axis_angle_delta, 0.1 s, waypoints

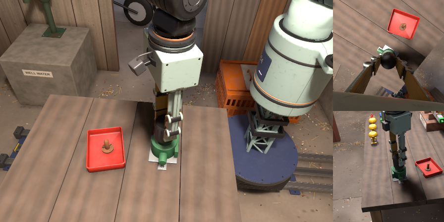R 527 512 117, 0 0 -100, 41 -91 0, 56. Camera 521 946 620, 1 -69 -73, -100 -7 5

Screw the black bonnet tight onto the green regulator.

position: 0.0 0.0 -0.6; rotation: -0.51 0.01 -0.86 0.4; gripper: 4.3
